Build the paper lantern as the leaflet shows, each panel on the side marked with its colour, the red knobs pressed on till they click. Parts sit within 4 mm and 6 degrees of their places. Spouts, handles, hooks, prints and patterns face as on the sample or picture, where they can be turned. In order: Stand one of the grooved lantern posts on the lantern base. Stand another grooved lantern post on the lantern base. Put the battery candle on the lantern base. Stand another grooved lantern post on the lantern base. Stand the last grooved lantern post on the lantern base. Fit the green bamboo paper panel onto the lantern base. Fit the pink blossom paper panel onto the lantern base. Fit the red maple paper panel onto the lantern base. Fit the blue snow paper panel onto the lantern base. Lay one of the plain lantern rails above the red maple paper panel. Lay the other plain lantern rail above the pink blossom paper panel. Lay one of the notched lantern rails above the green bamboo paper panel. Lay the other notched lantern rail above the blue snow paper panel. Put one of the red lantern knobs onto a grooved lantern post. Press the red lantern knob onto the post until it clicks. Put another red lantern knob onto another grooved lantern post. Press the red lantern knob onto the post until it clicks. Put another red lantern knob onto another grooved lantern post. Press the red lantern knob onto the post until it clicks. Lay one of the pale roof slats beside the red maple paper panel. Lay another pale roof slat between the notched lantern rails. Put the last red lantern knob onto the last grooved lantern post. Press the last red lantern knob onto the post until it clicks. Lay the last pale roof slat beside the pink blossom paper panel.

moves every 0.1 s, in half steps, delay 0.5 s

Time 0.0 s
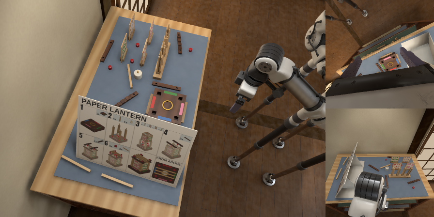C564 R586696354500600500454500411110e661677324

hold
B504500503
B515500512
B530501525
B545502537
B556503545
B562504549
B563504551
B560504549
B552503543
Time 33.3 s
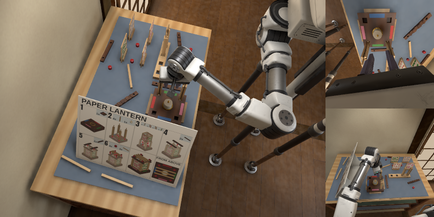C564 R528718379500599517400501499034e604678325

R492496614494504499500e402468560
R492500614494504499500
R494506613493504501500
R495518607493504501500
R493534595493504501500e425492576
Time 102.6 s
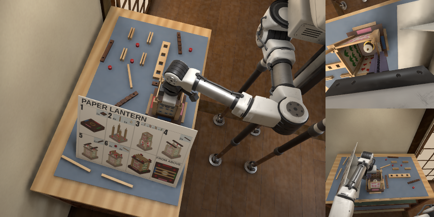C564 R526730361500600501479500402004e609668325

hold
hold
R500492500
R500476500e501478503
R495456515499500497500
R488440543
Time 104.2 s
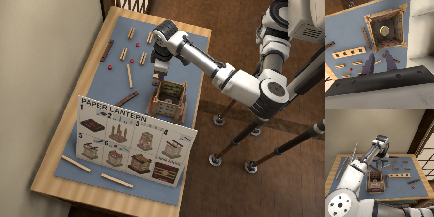C564 R518712387506600499480500402030e588655332

R496616514500500496500e471560511
R499612508500500496500e479560508
R500594504500498496500e483548508
R501568503
R500538500
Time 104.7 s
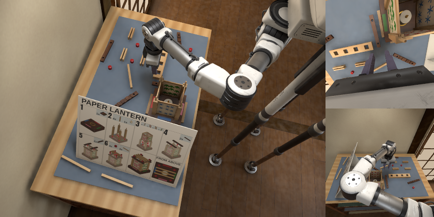C564 R513732403511599497481499402030e570662341

R501516498500500500500
hold
hold
hold
R499508502
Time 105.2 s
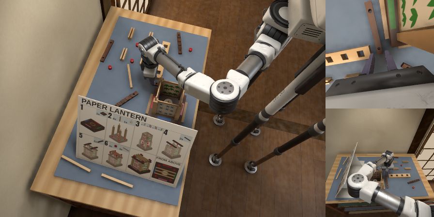C564 R513756404515599497482500402030e564675343

R499516502
R499524502498502499500
R499524502
R499520502
R500512500
R500506500
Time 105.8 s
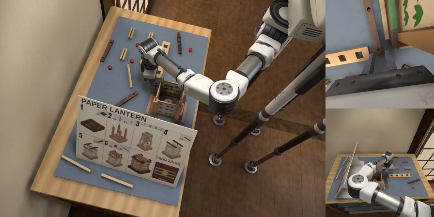C564 R513758404515599497482500402030e564677344

hold
hold
R500500500500500500470
hold
hold
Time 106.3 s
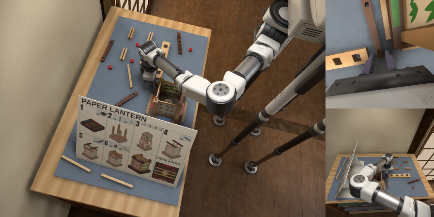C564 R512763405516599496481499402030e563679345

hold
hold
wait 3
R500484500
R500464500
R500434500
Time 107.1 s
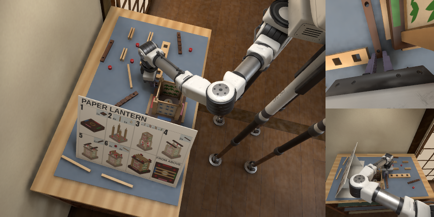C564 R512763405515599496481499402017e563680345

R501412498e509446495
R501394498e511436496
R500388500e512438497
R499392502e512446498
R500404500e511454500
R500430500501506498500e509466500
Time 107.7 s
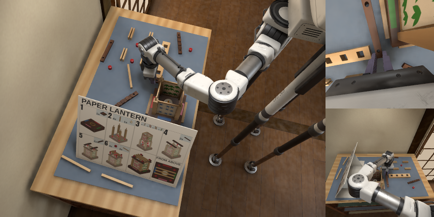C564 R512754405515599496481499402017e564677344

R500452500501516498500
R498470499500526500500
R498474499500534500500
R501476498500540500500
R501476498500540500500
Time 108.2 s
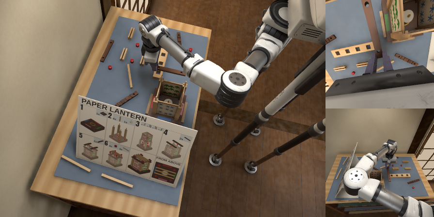C564 R513727405515599496481499402017e566662343

R502476496500540500500e501488503
R500476496500540500500e504486502
R502476495500540500500e504490500
R503478493500540500500e505494498
R505478489500540500500e509494495
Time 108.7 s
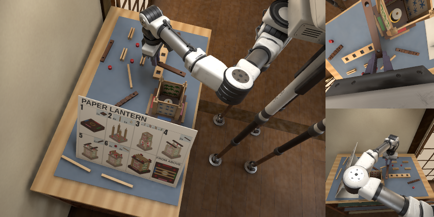C564 R513719405514599493455500411017e566659344

R506480487500540500500e511494494
R509484484500540500500
R511490481500540500500
R511494481500540500500
R511500479500538500500
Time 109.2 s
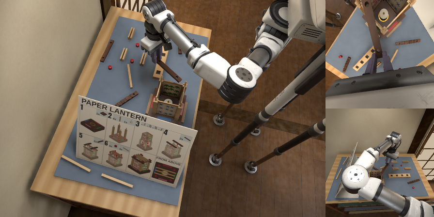C564 R513714403511599489427500432017e567656344

R511504479500538500500e522504485
R511506479500540500500
R511506481500540500500
R511508481500540500500
R511510481498540499500
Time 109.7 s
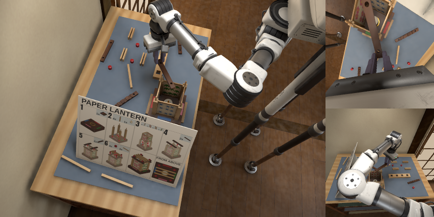C564 R515710399506599486408500462017e572656341

R510512482500540500500
R508516486500538500500e521512487
R505516489500534500500e517510490
R502512495500520500500
R500504500500508500500
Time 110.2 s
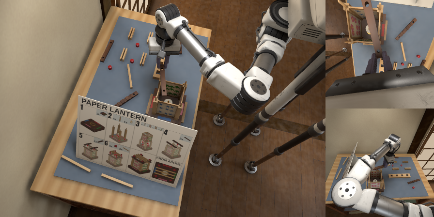C564 R518712394501599485400500496017e577659337

hold
R500500500
hold
hold
R500504500
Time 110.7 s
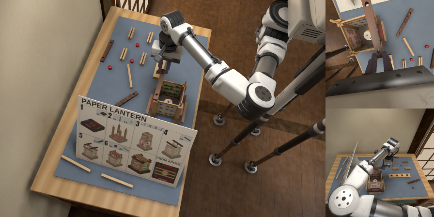C564 R520715391497599485402500522017e582662334

R500508500498500499500
R500512500
R500514500
R502520501
R502524501
R500526500
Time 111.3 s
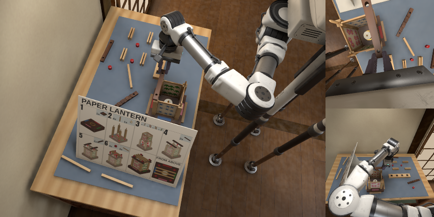C564 R520716391497599485402501522017e582663334

R500526500
R500520500
R500514500
hold
hold
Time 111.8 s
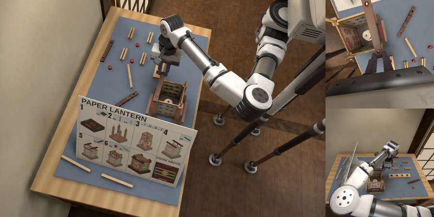C564 R520721391497599484403501522017e581665333

hold
R500500500500500500513
hold
hold
hold
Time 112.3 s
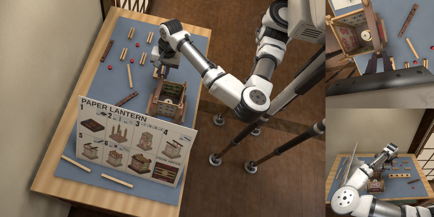C564 R520725391497599484403501522017e581667333

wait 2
R497492501
R494478504e497484503
R479474519503500499500e476480516
R454482541
R432500562505502498500
R420520572505502498500
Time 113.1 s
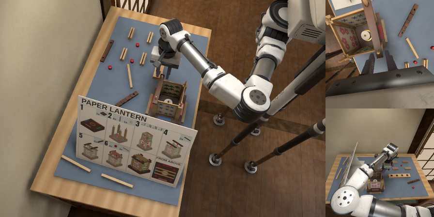C564 R520724391497599484403501522030e581667333

R418534573506502501500e418524558
R419540571506502501500e423524562
R419544570506502501500e427524566
R419548571504502500500
R420550572504502500500
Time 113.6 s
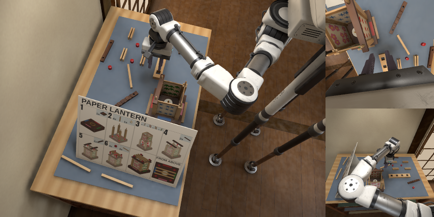C564 R509721400499599487403502523030e572665339

R421550570506504501500
R422552569e446532579
R420552568505502502500e450526585
R419552570506502501500
R420554568506502501500
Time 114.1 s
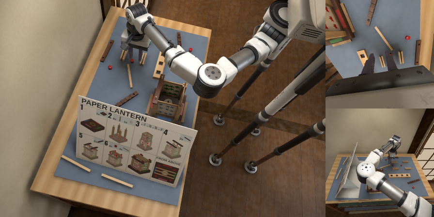C564 R489732418500600491403502524030e552671355

R423554567506502501500
R429554563504502502500
R440548552504502502500
R458538536504502502500
R478524516
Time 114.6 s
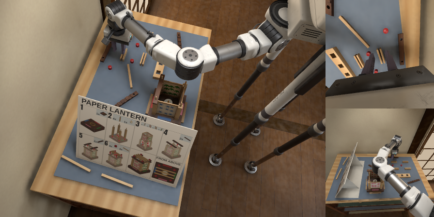C564 R469745436500600496404501527030e538680377

R489510504
R496502500
hold
hold
R500510500
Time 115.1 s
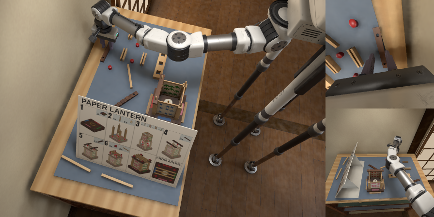C564 R454756448501600500404501528030e531688402

R501518498
R502526501e500506504
R500524500
R500520500
R500514500
